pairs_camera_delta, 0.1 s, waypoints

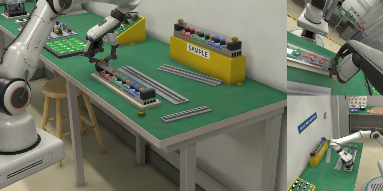R -175 -135 1922, -1 92 38, -94 12 -31, 11, tips 25 43 154, 26 87 156, 9 64 89, -15 61 79, -31 60 72. Base. Camera 688, -3 -92 -39

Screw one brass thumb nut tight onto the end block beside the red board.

position x=+0 y=+0 z=+1 rotation rx=+0.3 ry=-0.2 rz=+0.2 grip=+5 thumb thumb_x=+0 thumb_y=-4 thumb_z=+0 index index_x=-1 index_y=+3 index_z=+0 middle middle_x=+0 middle_y=+0 middle_z=+0 ring ring_x=+0 ring_y=+0 ring_z=+0 little little_x=+1 little_y=-1 little_z=+1 | base forward=+0 left=+0 turn_left=+0.0
